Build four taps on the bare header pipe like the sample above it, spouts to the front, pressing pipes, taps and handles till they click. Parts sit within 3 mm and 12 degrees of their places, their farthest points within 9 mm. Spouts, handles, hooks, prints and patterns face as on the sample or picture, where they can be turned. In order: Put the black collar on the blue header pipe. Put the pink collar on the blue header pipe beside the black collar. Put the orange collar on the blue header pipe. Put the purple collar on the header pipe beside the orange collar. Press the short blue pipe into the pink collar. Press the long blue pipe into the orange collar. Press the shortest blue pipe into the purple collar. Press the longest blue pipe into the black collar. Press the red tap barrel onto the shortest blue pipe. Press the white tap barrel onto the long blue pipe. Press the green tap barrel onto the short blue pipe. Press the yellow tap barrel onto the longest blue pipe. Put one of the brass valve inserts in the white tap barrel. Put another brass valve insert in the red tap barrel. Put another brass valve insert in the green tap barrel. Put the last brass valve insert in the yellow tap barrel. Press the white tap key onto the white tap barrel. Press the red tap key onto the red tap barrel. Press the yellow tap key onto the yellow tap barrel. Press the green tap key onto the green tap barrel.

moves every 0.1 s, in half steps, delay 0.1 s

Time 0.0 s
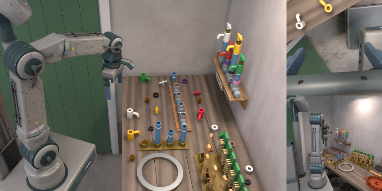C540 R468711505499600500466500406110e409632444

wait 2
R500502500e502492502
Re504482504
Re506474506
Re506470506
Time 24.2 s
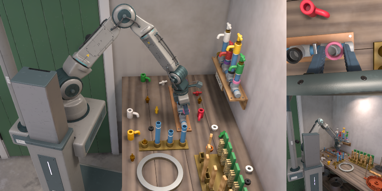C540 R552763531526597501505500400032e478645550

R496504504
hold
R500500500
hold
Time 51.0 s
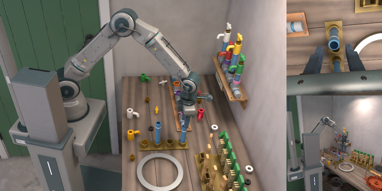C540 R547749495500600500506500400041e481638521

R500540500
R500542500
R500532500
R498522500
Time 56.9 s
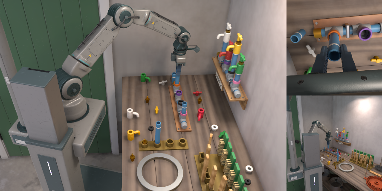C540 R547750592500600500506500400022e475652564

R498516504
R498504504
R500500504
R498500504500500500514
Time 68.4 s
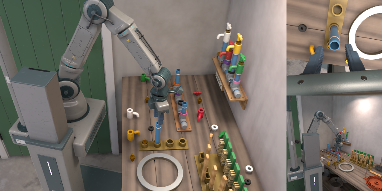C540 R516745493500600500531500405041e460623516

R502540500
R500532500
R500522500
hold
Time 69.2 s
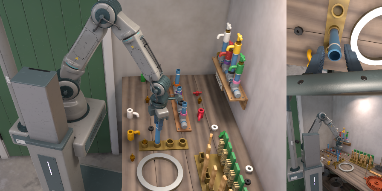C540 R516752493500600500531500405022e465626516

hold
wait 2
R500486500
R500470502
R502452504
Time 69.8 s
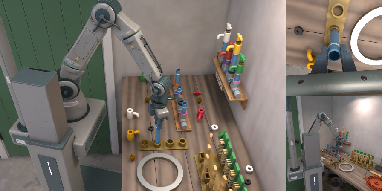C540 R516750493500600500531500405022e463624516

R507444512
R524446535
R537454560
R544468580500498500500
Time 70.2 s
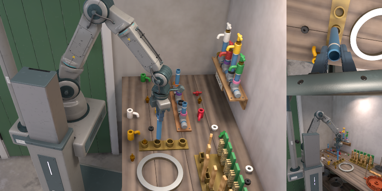C540 R520739498500600500530500405022e457622519

R543478588500494500500
R543486592502490500500
R545490595502488500500
R547490593500486500500
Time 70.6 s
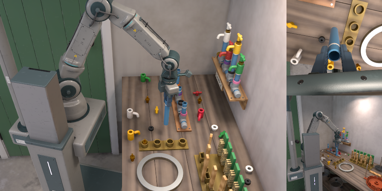C540 R529735517500600500535500407022e460624526

R547488593500482498500
R549484591500482498500
R549482589500484500500
R549486585500486500500
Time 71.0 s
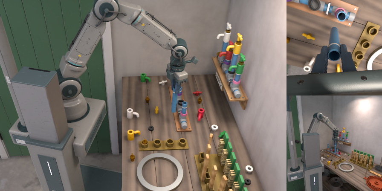C540 R539732535500600500545500411022e464627532

R544490577502486500500
R533494556502490500500
R520500535
R509502517500498498500
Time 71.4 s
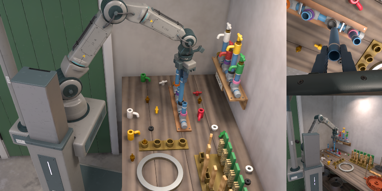C540 R549730551499600500554500416022e471634539

hold
hold
hold
hold
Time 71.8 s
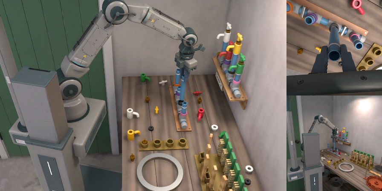C540 R549730552500600500554500416022e471634539

R500510500
R498520502
R498524502
R498522500
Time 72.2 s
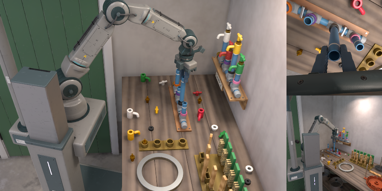C540 R549733553500600500554500416022e471634539

R500522500
R500522500
R500522500
R500520500
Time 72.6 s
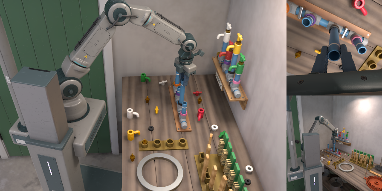C540 R549738553500600500554500416022e473636540

R500520500
R500520500
R500520500
R500522500
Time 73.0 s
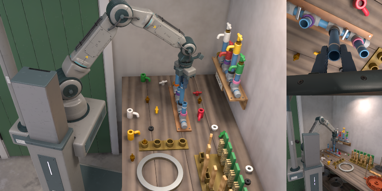C540 R549742552500600500554500416022e475637540

R500524500
R500532500
hold
R498532502
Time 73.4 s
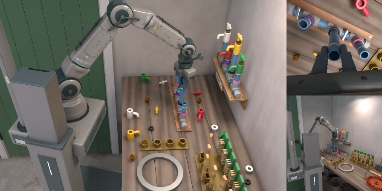C540 R549743552500600500554500416022e476638541

hold
hold
R498516502
R498504502
R498502502
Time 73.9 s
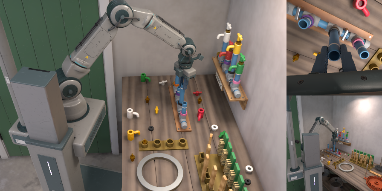C540 R549743552500600500554500416022e475638540

R498502502500500500514
hold
R500500500
hold
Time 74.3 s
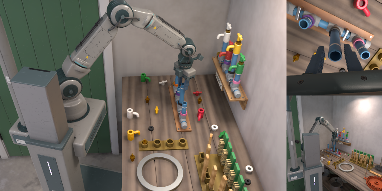C540 R549743553500600500554500416036e475638540

R500496498
R500486500
R500470500
R502448500500496500500
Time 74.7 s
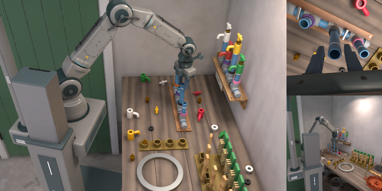C540 R549741553500600500554500416036e475637540

R508436498500492500500
R524450495500490500500
R542482492500486500513
R563520489500480500500
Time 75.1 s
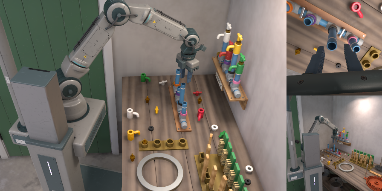C540 R554730552500600500561500421044e474636538

R573550486500476500500
R567572484500472500500
R553584481500470500500
R541592482500470500500
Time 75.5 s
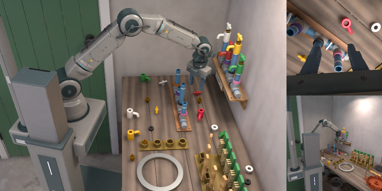C540 R568744548499600500576501434049e488650537

R535596486500474498500
R529596490500480498500
R525588489500486498500
R516566493
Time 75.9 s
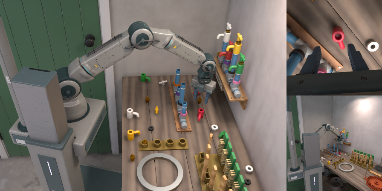C540 R573762546500600500584500446049e496660535

R510542497
R504518500
hold
hold
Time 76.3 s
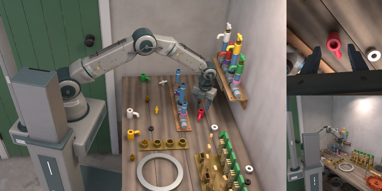C540 R575770545500600500585500448049e500667535

hold
hold
R500514500500498500500
R498530502500496500500
R498540502
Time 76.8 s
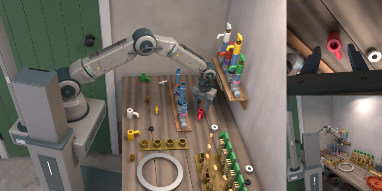C540 R575772545500600500586500448049e500668535

R500540500
R500532500
R500522500
R500510500
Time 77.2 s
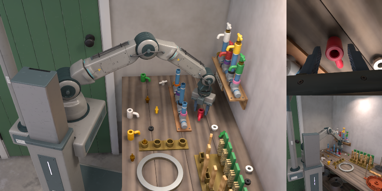C540 R575780545500600500586500449049e502673535

hold
R500500500
R500500500500500500460
R500500500500500500460
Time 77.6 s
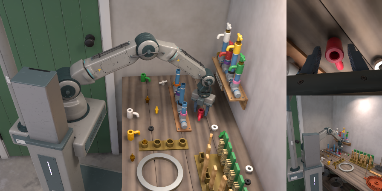C540 R575780545500600500586500449031e502673535

R498500500500500500469
hold
hold
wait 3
R500484500500502500500
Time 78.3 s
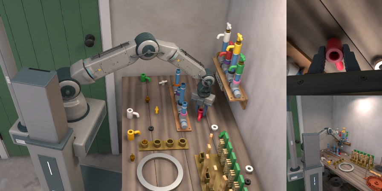C540 R575780545500600500586500449030e502673535

R500466500500506500500
R500436500500518500500
R498414502500530502500
R496398506500538502500
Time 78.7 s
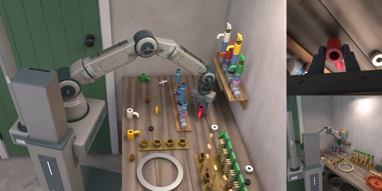C540 R575773545500600500583500444030e500669535

R491394510500544500500
R485394511500548500500
R477396519500550500500
R469402524500550500500
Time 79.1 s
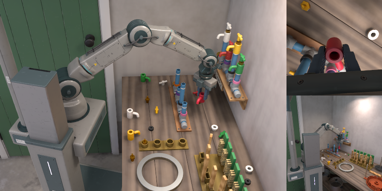C540 R573748547500600500557500418030e491654538

R458410530500550502500
R448432535500546502500
R442458541500542500500
R439492555500542500500
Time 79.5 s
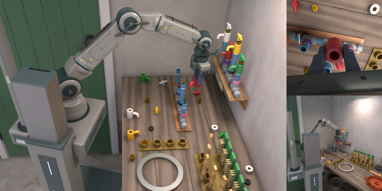C540 R563731554500600500525500403030e479643543

R440522567500544502500
R453554560500540502500e475506549
R468570540500534500500
R483560519500524500500
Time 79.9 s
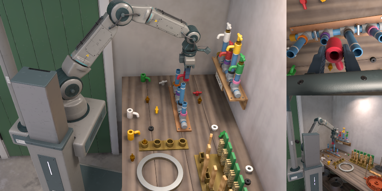C540 R552738566500600500495500400030e474643553

R496540508500516500500
R500520502
R500508500
hold
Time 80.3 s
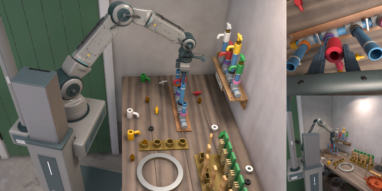C540 R551745568500600500484500401030e475645555

hold
R491510512
R485522523
R485528523
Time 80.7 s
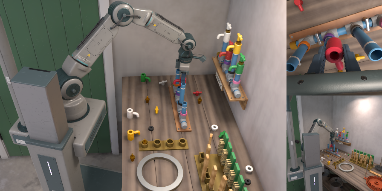C540 R550747570500600500484500401030e474645556

R491528516
R496526506500502500500
R498522502
R500520500
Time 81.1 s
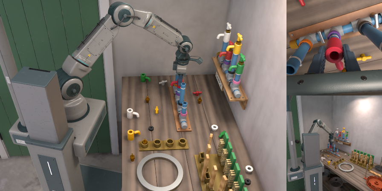C540 R548753572500600500484500401030e475647558

R500522500
R500524500
R500530500
R500530500
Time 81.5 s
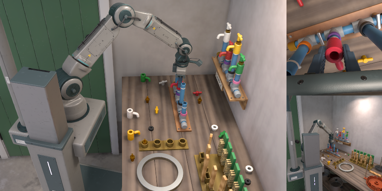C540 R548755572500600500484500401030e476649558

R500534500
R500534500
R500534500
hold
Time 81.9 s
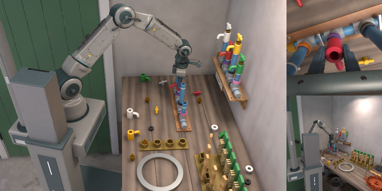C540 R548757572500600500484500401031e477649558

hold
R500514500
R500502500
R500500500
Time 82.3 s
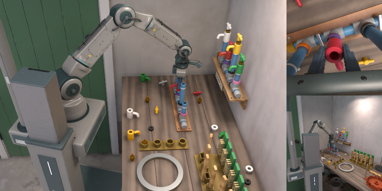C540 R548757572500600500484500401030e477649558

R500500500500500500514
hold
hold
hold
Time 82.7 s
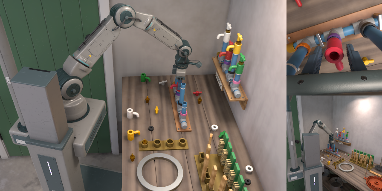C540 R548757572500600500484500401044e476649558

R500496500
R500484500
R498470500
R490460497
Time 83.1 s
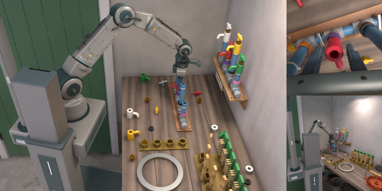C540 R548755572500600500484500401044e476648558

R476462491500504500500
R449476481500510500500
R419496474500516500505
R404512467500520500500
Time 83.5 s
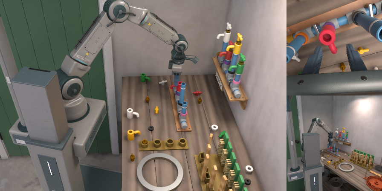C540 R540749570500600500479500402046e470642556

R400520463500522502500
R402528459500524502500
R404534457500526500500
R406540453500526500500
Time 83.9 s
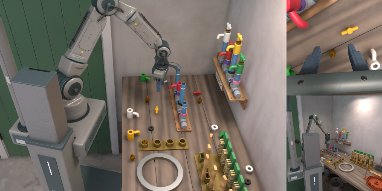C540 R516755561500600500460500408049e457631552

R411542449500526502500
R411542451500526502500
R408538453500524500500
R408534455500522500500
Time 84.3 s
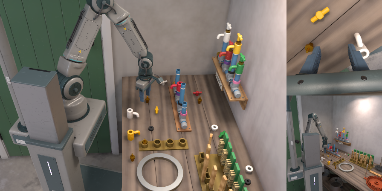C540 R497763550500600500443501418049e454628548

R416532459500520500500
R437526473500514502500
R461520484500508502500
R482512493
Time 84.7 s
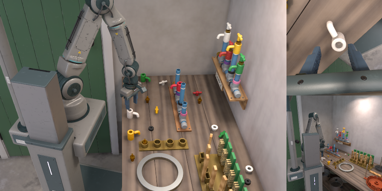C540 R483768544500600500435500424049e455626545

hold
R500500500
hold
R502502500
R500516500
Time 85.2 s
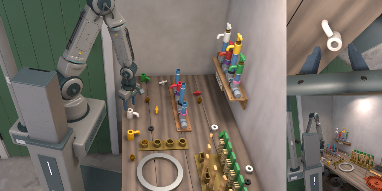C540 R482770543500600500434500424049e456627544

R498530498
R500538498500502500500
R500538500
R500532500
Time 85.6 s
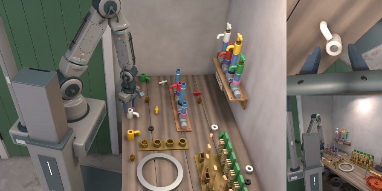C540 R482775543500600500434500425049e463630543

R500522500
hold
R500502500
hold
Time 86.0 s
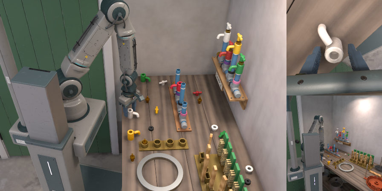C540 R482780543500600500434500425049e470634541

R500500500500500500460
R500500500500500500460
R500500500500500500462
hold
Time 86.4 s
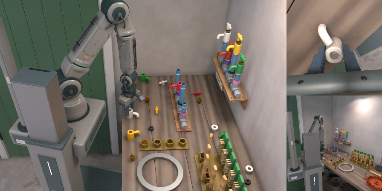C540 R482780543500600500434500425030e470634541

hold
hold
R502486502500494500500
R506470504500486500500
R519458513500466500500
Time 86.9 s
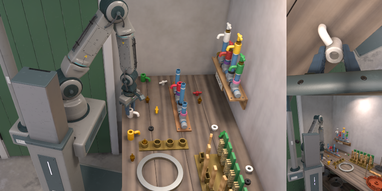C540 R482778544500600500436500423030e469633541

R535452524498446500500
R543454528498438500500
R541460528500438500500
R541464526500438498500
